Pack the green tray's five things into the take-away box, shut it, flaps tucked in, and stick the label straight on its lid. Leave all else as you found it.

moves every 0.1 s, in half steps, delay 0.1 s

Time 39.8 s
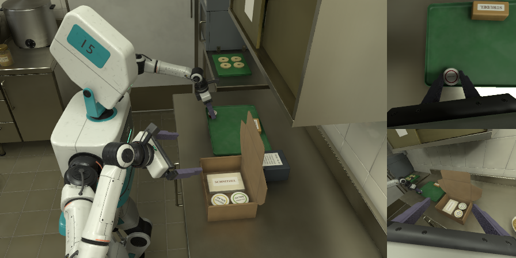C538 R496675441560552561553531421128e438687344 L525766620532595507522500402047e430688616

L501452475
L501454451500502500500
L499464425
L499474407500502500500
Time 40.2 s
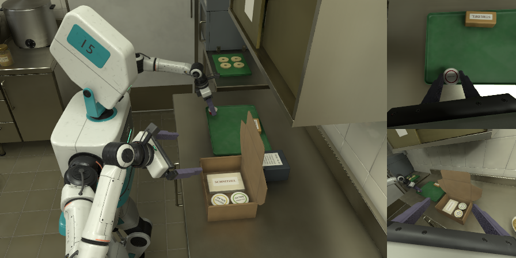C538 R496675441560552561553531421128e438687344 L525757614532594507521500402047e429687616

L501478397498504501500
L501480393
L501480393
L500480394500504500500
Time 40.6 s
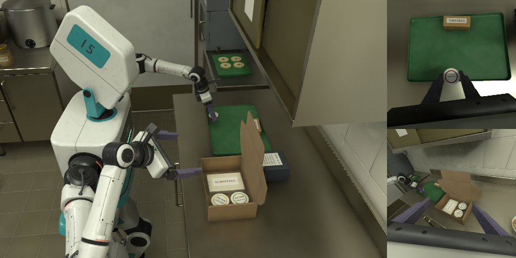C538 R496675441560552561553531421128e438687344 L525752593532594506519500402047e433688616

L500480394e552500488
L500482394498506501500e558496483
L501480393498508501500
L500482394501514502500
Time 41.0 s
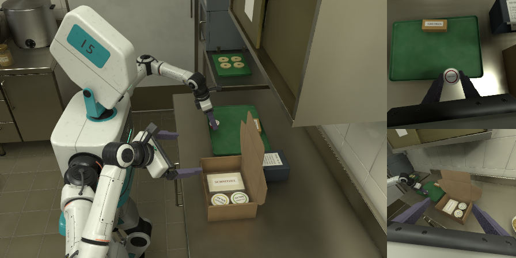C538 R496675441560552561553531421128e438687344 L525747570533594505517500401047e444688613

L500482394500520500500
L501484391498524501500
L501484391498528501500
L501484391500528500500
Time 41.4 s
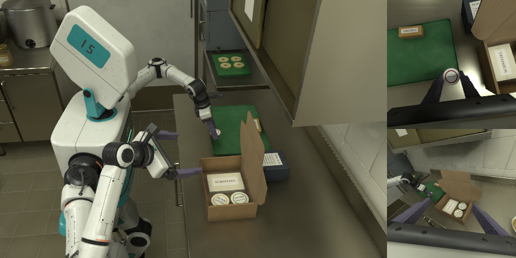C538 R496675441560552561553531421128e438687344 L525744546532595501503500400047e459689606

L498486390500528500500e565492451
L498490390498528501500
L499494392498526501500
L499502392499522498500
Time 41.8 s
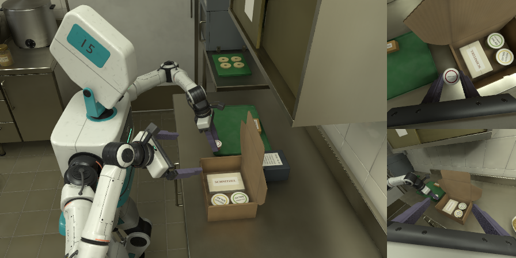C538 R496675441560552561553531421128e438686344 L525741522532595495482500402047e474688594

L499506392499520498500
L496508395498518501500
L498508403498518501500
L498506428499514498500
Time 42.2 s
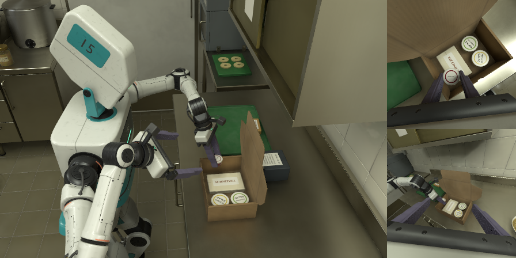C538 R496675441560552561553531421128e438686344 L524742499530595490467500406047e487689578

L500502453499508498500
L500500478
hold
hold
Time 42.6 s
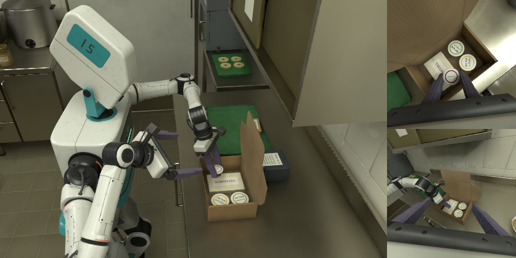C538 R496675441560552561553531421128e438686344 L524742488530595488461500408047e491689569

hold
hold
L500514500
L500530500
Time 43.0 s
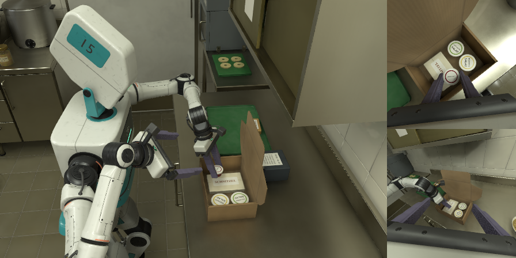C538 R496675441560552561553531421128e438686344 L524743487530595487461500408047e491690569

L500554500e497520504
L498570501
L500568500
L500554500
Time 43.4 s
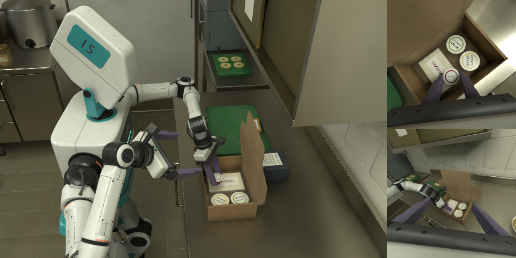C538 R496675441560552561553531421128e438687344 L524755487530595487461500408047e490694570

L500534500
L501518502500500500510
L500506500
L500502500
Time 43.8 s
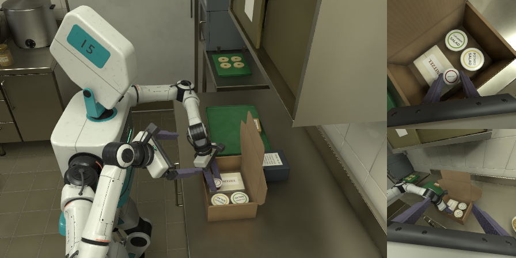C538 R496675441560552561553531421128e438687344 L524762488530595487461500408047e490698570

hold
hold
hold
hold
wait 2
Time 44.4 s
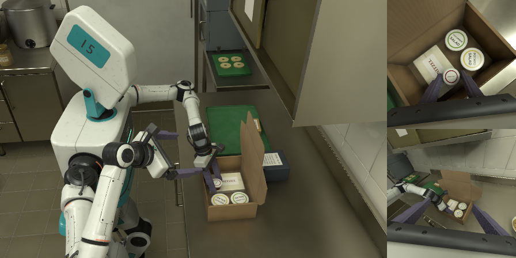C538 R496675441560552561553531421128e438687344 L524762488530595487461500408057e490699570

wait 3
L498490501
L495476503
L492452506
L493434512
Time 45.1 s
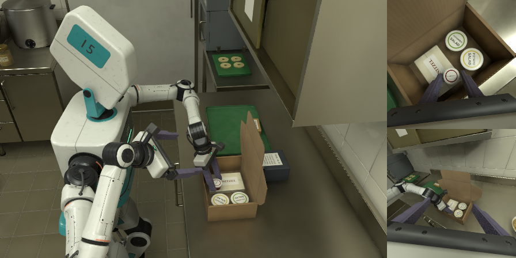C538 R496675441560552561553531421128e438687344 L524760488530595487460500408057e490698570

L502428528499498498500
L516432546499494498500
L532448567499492498500
L543464584501492497540
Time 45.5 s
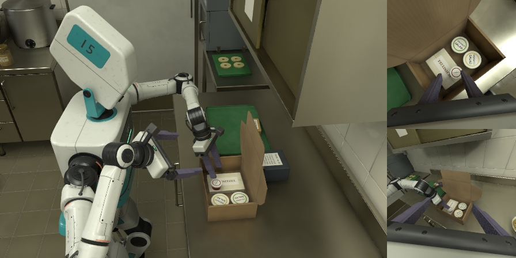C538 R496675441560552561553531421128e438687344 L524745494531594487462500407057e488691575

L548482595501494497540
L547496597500498500540
L543508599501502502540e455498555
L542510600501504502540
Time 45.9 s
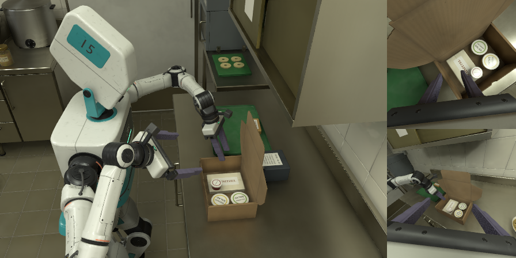C538 R496675441560552561553531421128e438687344 L534740513533594488466500406057e480689588

L543510599500504500540
L542514600501504502540
L544512601501504502531
L543512599
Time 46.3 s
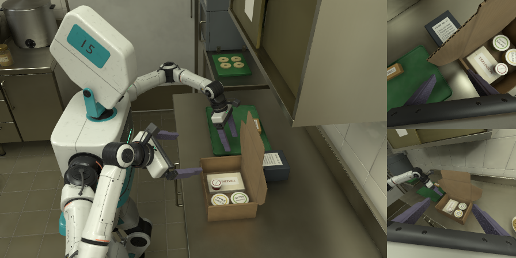C538 R496675441560552561553531421128e438687344 L543742535531594487463500407097e471690597

L544514601501498497500
L546514600500492496500
L548516599499484494500
L551516600500476491500
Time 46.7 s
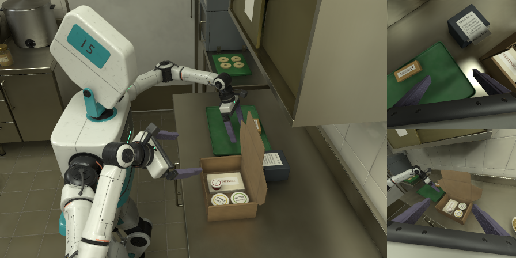C538 R496675441560552561553531421128e438687344 L553745557532594487464499407128e466691601

L552516599499472489500
L552516599499470489500
L551516595499470489500e499502498
L546516586499474489500e503500496
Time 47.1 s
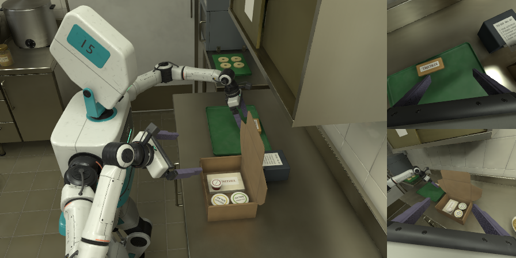C538 R496675441560552561553531421128e438687344 L564749579539592493483500402128e465693602

L534512566500480491500
L525506541501486493500
L514502520
hold
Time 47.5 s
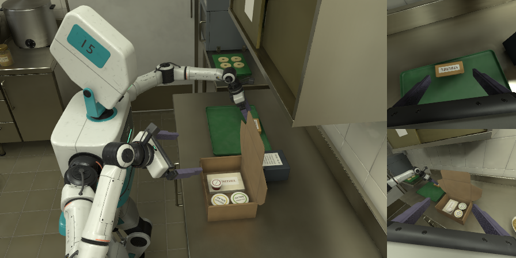C538 R496675441560552561553531421128e438687344 L572752593545589499498500400128e466693601

hold
hold
L504510500
L509524500
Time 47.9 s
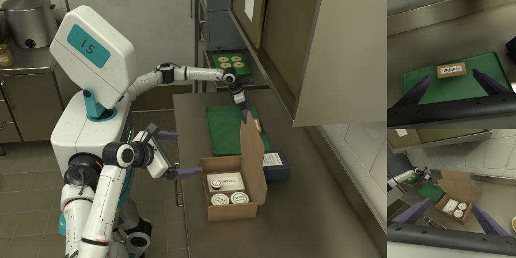C538 R496675441560552561553531421128e438687344 L573752594546589499499500400128e467693600

L518540500499500498500
L522550500
L522548500501498497500
L520540499
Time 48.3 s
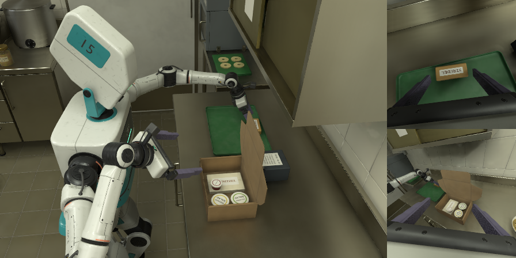C538 R496675441560552561553531421128e438687344 L576760594547589499499500400128e469696598

L513528500
L509516500
L504506500
hold
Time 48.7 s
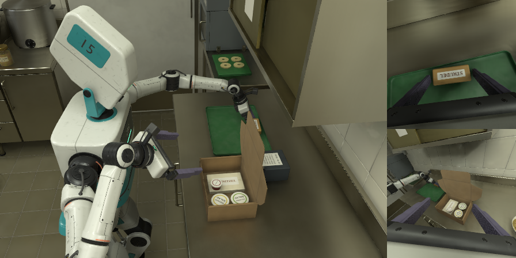C538 R496675441560552561553531421128e438687344 L579766594547588500499500400128e473699594

hold
L500500500500500500467
hold
hold
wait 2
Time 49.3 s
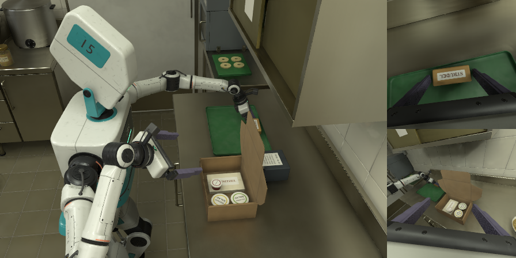C538 R496675441560552561553531421128e438687344 L579766594547588500499500400120e473699594

hold
hold
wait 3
R512508497497496499460 L500490500
R528518493493490499460 L499478498500502500500
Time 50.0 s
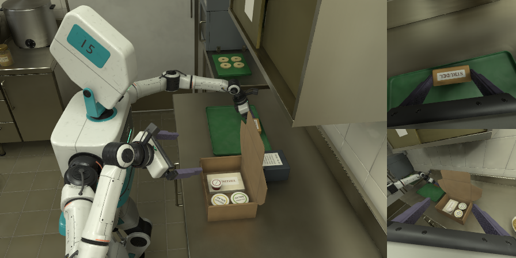C538 R497675441560552561553531421128e438687344 L579766594547588500499500400109e473699594

R550532489488482499460 L494462492500504500500
R568544485484476499460 L487452482500508500500
R578552482480474501460 L470454461500518500500
R583554482479472499470 L454462442498528501500
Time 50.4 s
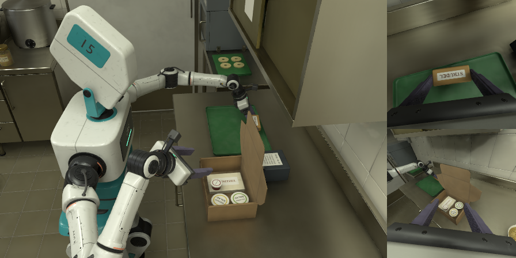C538 R509683438551558564565523427068e442691345 L577758591547588498495501400109e471697596

R583556482479472499500 L443472428498534501500
R583556480479472499500 L438478421498536501500
R585554479479472497500 L434480419498538501500
R585554479479472497500 L434480419498538501500
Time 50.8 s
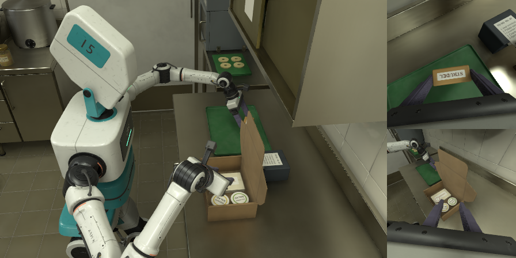C538 R527695434537567564580513441048e456697352 L565752576546588486470501405109e462694604

R585554479479472497500 L434480419498538501500
R584554477479472497500 L436480418498538501500
R581552479479474497500 L434480419499538503500
R575546479479476499500 L434480419499538503500
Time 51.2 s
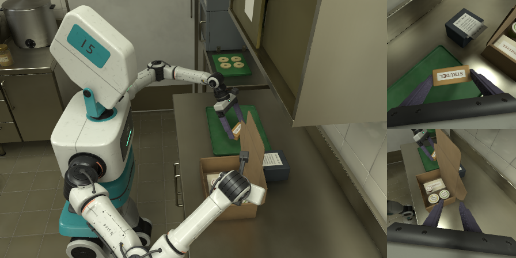C538 R545707429523576560591505459048e470698363 L550747558540588474445500417109e456693607

R558534483484482499500 L434478419498538501500
R539520488489490496500 L436478418498538501500e500492500
R519508493494496496500 L443480419500538500500e511494495
L452484419500538500500e520496490
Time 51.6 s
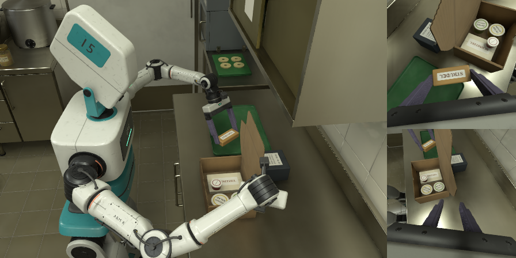C538 R556714427517582555596501471048e480694373 L537743541531588464424500435109e454692608

L462488421498538501500
L471486421498538501500
L480490417500538500500
L489496414500536500500
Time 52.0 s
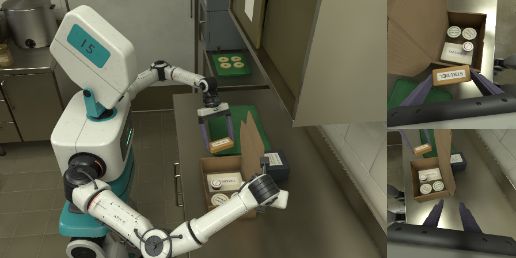C538 R556714426517582555596500471048e480694373 L529740524519588457409500460109e460692605

L500504413498534501500
L508510416498532501500
L508512434500524500500
L508508456499514498500
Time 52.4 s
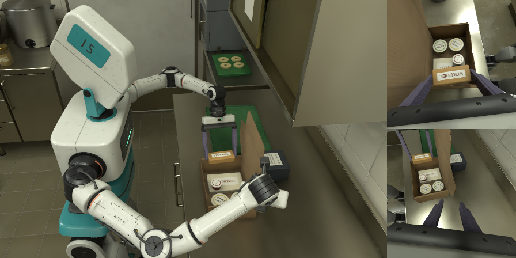C538 R556714426517582555595500470048e480694373 L529741505507588453401499484109e474694594

L504502480499506498500
hold
hold
hold
L500514500
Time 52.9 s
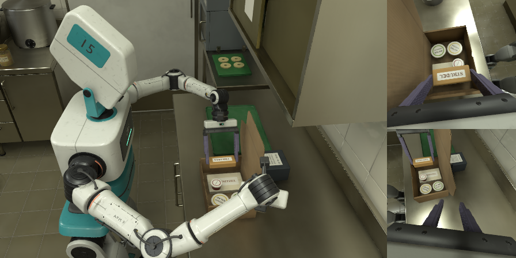C538 R556714426517582555596500470048e480694373 L530742501506588453401500488109e478695590

L500530500
L500552500e496514502
L500568500
L500568500
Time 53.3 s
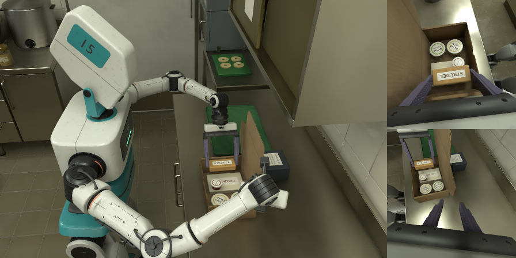C538 R556714426517582555596500470048e480694373 L530749501505588453401500488109e477697590

L501554502
L500534500
L500518500500502500510
L500506500
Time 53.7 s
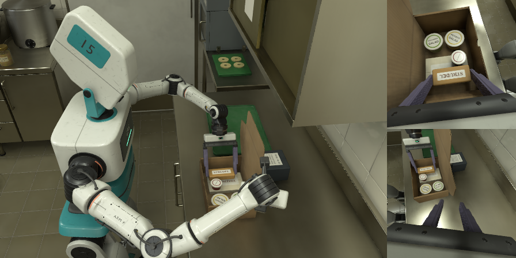C538 R556714426517582555595500470048e480694373 L530761502505588453401500488109e476702590

L500502500500500500500
hold
hold
hold
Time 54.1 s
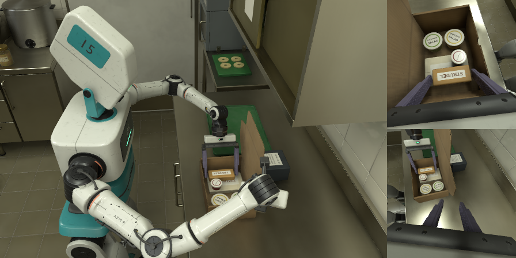C538 R556714426517582555596500470048e480694373 L530762501505588452401500489119e476702590

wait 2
R507500510 L499490503
R513500523 L499478507
R522500536 L500456513
R526500545 L497440521500498500500
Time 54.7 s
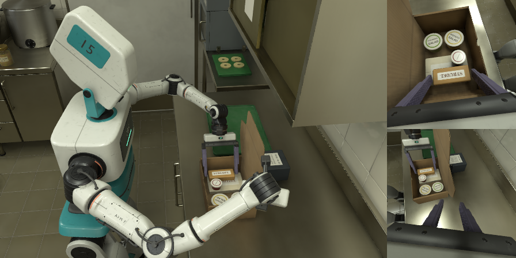C538 R557714429517582555596500471048e481694375 L529759502505588452401500489119e476702590

R524500540 L492428535498492501500
R516500528 L490426547497486499460
R507498514 L483430562495478498460
R502500504 L481436571492472497460
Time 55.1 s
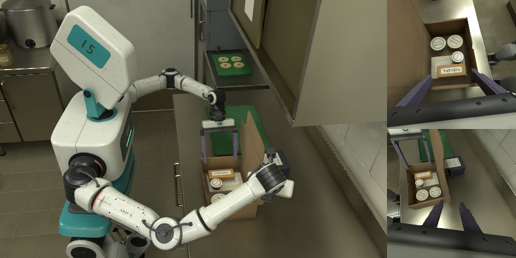C538 R562714437517582555596500471048e486692381 L528745509509587452401500483119e471696596

R500500500 L487440579492470497500
L496444580493470499460
L514446575493474499460
L532448567493478499469
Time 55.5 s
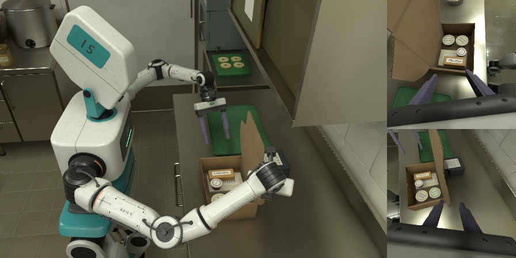C538 R562714437517582555596500470048e486692382 L525731526522584450408501461079e456691608

L554452547496484500500e504484500
L570456526497490499500
L581460507
L581464497
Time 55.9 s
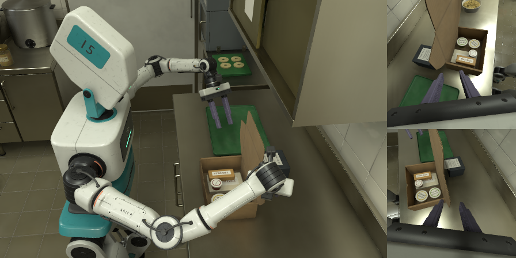C538 R562714437517582555595500470048e486692382 L536720537529582450413500450048e456688608

L564474495
L543484497502498499500
L520492499
hold
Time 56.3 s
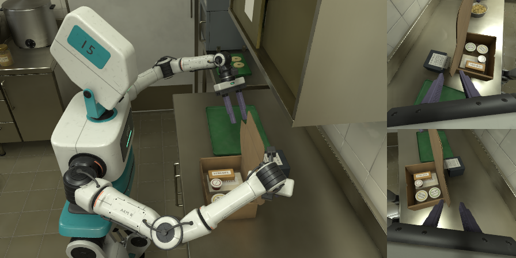C538 R562714437517582555595500470048e486692382 L550714536528582450414499450048e467686600

L500500500
hold
R500502500 L502502499
R500508504 L502508495
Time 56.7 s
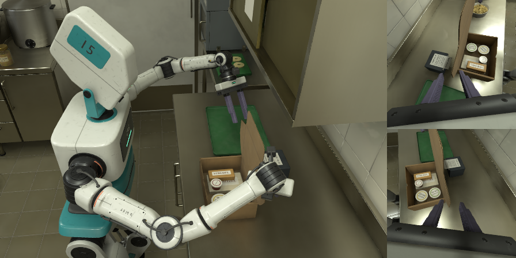C538 R562714437517582555596500470048e486692382 L551714536529582451414500449048e468686600

R501518511 L503518488
R500528518 L505528482
R501536524 L507536479
R499540525 L507540477
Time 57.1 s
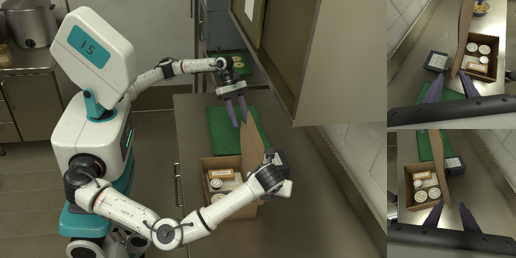C538 R562719440517582555596500470048e486694382 L551719533529582451414500449048e468687599

R501538524500502500500 L506540475500502500500
R501530520 L506530479
R500520513500500500467 L504520485500500500467
R496512506 L498510492
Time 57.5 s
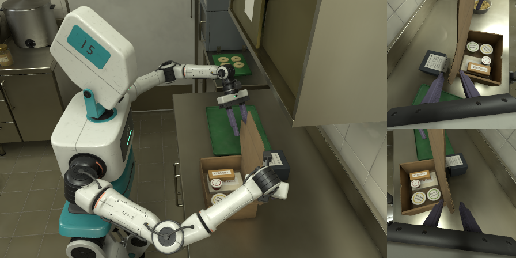C538 R562726445517582554595500470048e486699383 L553726528529582451414500450048e470690598

R493504503502502499500 L494504496
R489500501501502497500 L490502498499498498500
R485500501501502497500 L486500498500498496500
R483500502501502497500 L485500496500498496500
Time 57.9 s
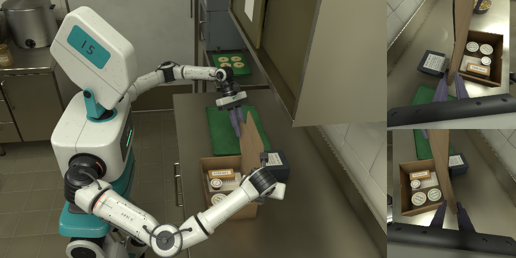C538 R561727445519582554595499469019e484701381 L551727527530582451414500449016e469691598

R483500502501504497500 L484500494501496497500
R481500502501508497500 L481500493501492497500
R479500503500512496500 L480500492500488496500
R478502506501518493500 L480502490499480494500
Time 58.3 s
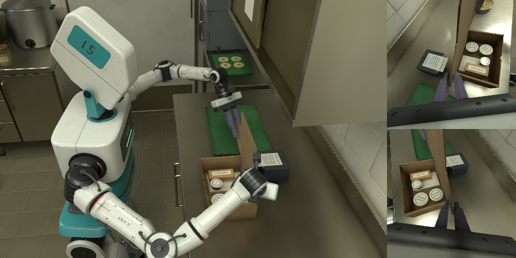C538 R557727446524581554593497464015e481703377 L548727527534581453417503445016e466691601

R477502507503526492500 L479504488498472492500
R477504507505532491500 L479504488497468490500
R478504509506534490500 L480504487497466490500
R478504510507536492500 L480504485497466490500
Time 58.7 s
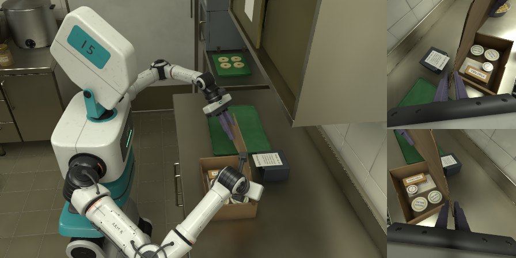C538 R552728447540578549584492446015e475707370 L543728524549578461430508429016e461691605

R481504511505536493500 L481504485496464491500
R482506513505534493500 L486504485496464491500
R484506512506534495500 L488506484497464493500e525500483
R486506513507536497500 L489504483495464494500
